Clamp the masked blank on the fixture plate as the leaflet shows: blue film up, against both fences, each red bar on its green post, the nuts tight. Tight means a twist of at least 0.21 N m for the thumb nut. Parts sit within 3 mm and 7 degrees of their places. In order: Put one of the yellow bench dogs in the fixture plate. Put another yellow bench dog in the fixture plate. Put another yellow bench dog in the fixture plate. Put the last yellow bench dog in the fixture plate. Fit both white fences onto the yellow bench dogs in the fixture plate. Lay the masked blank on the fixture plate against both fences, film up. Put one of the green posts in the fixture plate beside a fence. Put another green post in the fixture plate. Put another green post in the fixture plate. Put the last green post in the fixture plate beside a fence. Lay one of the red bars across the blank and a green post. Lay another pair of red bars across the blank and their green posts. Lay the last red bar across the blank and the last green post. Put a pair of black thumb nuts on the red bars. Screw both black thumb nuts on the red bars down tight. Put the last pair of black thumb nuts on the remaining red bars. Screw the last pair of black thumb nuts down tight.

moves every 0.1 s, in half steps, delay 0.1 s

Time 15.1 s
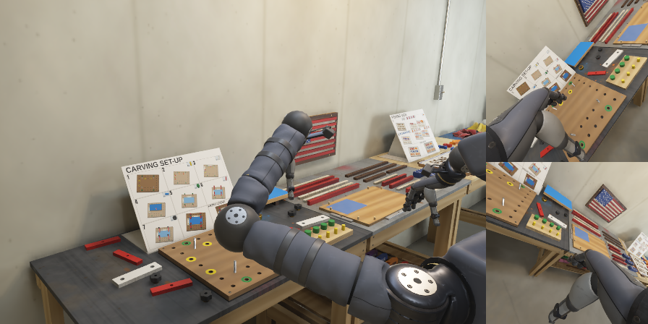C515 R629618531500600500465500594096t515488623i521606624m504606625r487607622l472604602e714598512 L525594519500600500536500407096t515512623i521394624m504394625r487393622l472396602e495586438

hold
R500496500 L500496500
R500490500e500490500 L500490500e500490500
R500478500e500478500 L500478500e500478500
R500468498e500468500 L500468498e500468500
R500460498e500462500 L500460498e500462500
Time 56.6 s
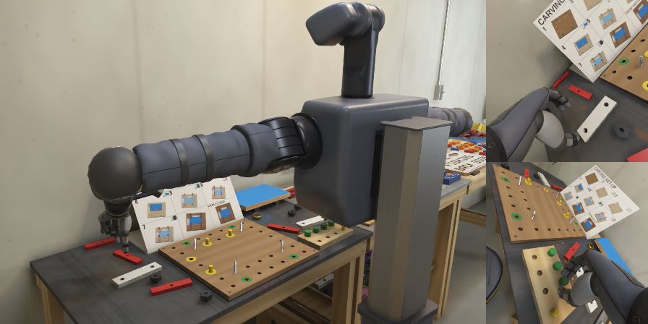C515 R579644588499600500402499518021t515529624i524564625m506565625r490540566l478539559e672557577 L414633515500600500544500410051t515486624i524420625m506420625r490460566l478461559e443553421

R541516510
R520518505500502500500
R508510502500502500500
R504504502
hold
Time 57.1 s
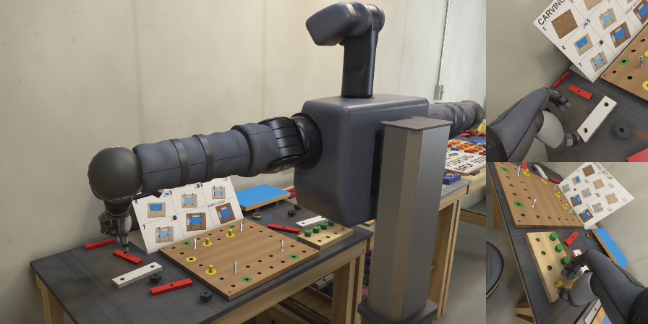C515 R589647591500600500402500522021t515529624i524564625m506565625r490540566l478539559e675551572 L414633515500600500544500410051t515486624i524420625m506420625r490460566l478461559e443553421

R500500500
hold
hold
R500508500
R500518500
R500522500
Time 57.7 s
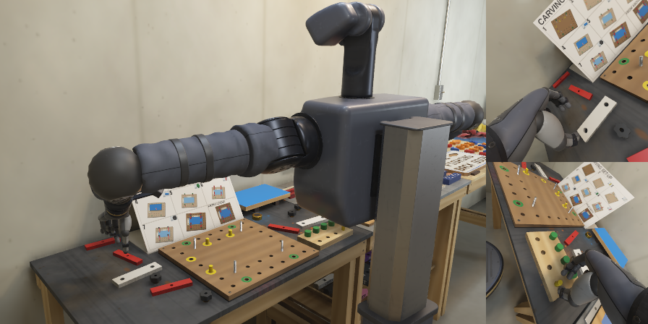C515 R590648591500600500402500522021t515529624i524564625m506565625r490540566l478539559e675552572 L414633515500600500544500410051t515486624i524420625m506420625r490460566l478461559e443553421

R500520498t500504500i500497500m500496500
R500516500t500505500i500496500
R500510500i500496500m500495500
Rt500504500i500496500m500495500
Rt500504500i500496500m500495500
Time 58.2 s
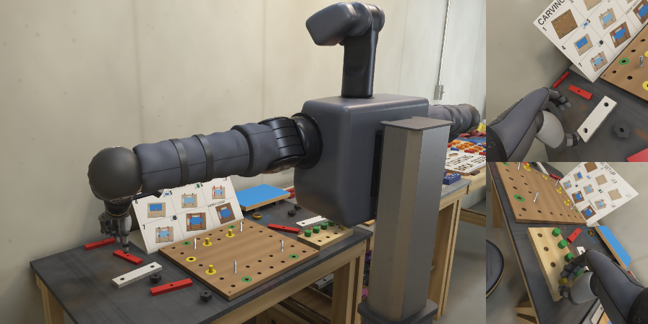C515 R590653591500600500402500522012t515534624i524561625m506561625r490540566l478539559e674555574 L414633515500600500544500410051t515486624i524420625m506420625r490460566l478461559e443553421

R500500500t500504500i500496500m500495500
Rt500504500i500495500m500495500
Rt500501500i500498500m500499500
Rt500505498i499499499m500498498
Rt501509497i499498499m500497498r500500497l501500497
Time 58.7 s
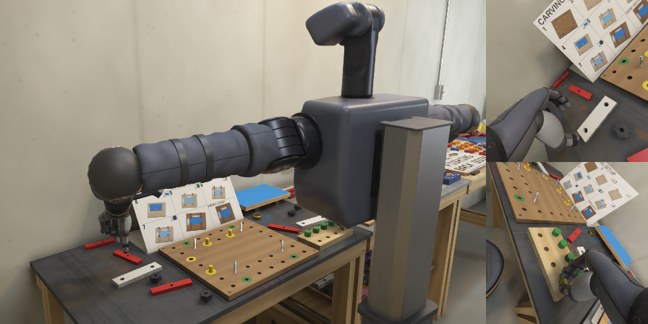C515 R590653591500600500402500522005t515536625i524556626m506556626r490540566l478539559e674555574 L414633515500600500544500410051t515486624i524420625m506420625r490460566l478461559e443553421

Rt501508497
Rt500508498i500496499m500496499r500500497
Rt500507498m500496498r500500497l501500498
R500498500l500500498
R500494500r500500497l500500498
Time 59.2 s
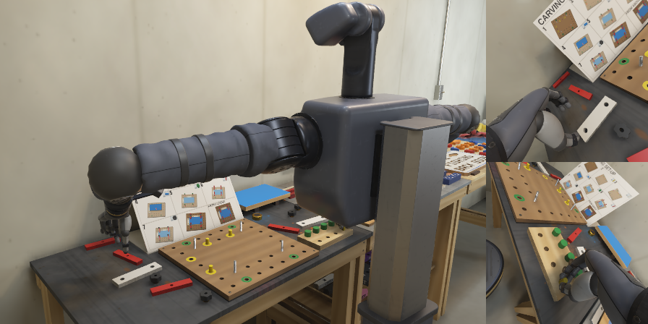C515 R590653591500600500402500522004t515538624i524557626m506556626r490540563l479539557e674555574 L414633515500600500544500410051t515486624i524420625m506420625r490460566l478461559e443553421

R500486500
R500478500r500501498l500501498
R500474500
R496468498
R486464495r499501499l500501499
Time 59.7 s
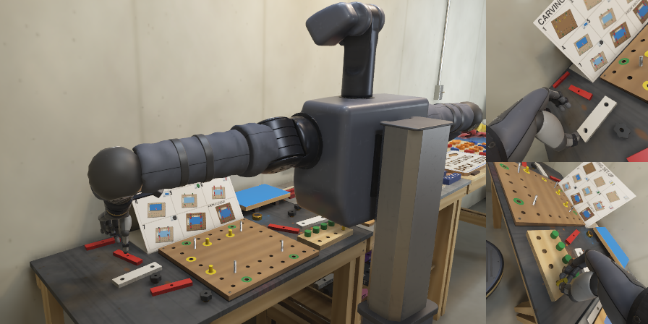C515 R590649591500600500402500522004t515537624i524557626m506556625r490541559l479540553e675552573 L414633515500600500544500410051t515486624i524420625m506420625r490460566l478461559e443553421

R461468484
R435474475
R414484466
R402492461
R398496459e431572560
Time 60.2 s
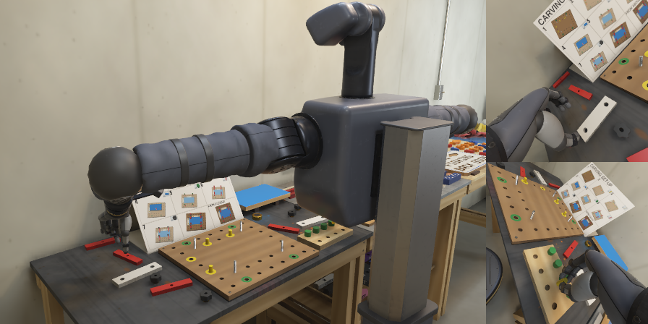C515 R577641585500600500402500522004t515537624i524557626m506556625r490541558l478541552e672557577 L414633515500600500544500410051t515486624i524420625m506420625r490460566l478461559e443553421

R398498461e419574558
R398498461
R400500459
R400500459
R398500457
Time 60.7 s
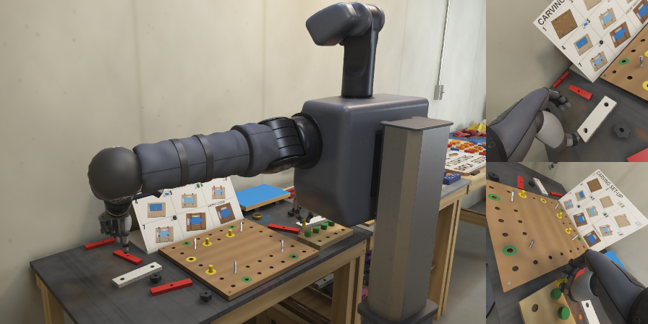C515 R549641575500600500402500522004t515537624i524557626m506556625r490541558l478541552e649578591 L414633515500600500544500410051t515486624i524420625m506420625r490460566l478461559e443554421

R398500459
R398500459e380548510
R398498459e380538504
R400498459e382534494
R400500459e385528486
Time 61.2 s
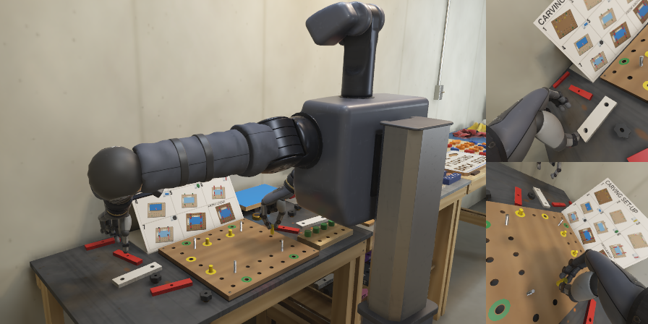C515 R520641563500600500402500522004t515537624i524557626m506556625r490541558l478541552e617593595 L414633515500600500544500410051t515486624i524420625m506420625r490460566l478461559e443553421

R400500459
R400500459
R398500459t501507498i498496498r500501499
R398498459
R400498459e402494459
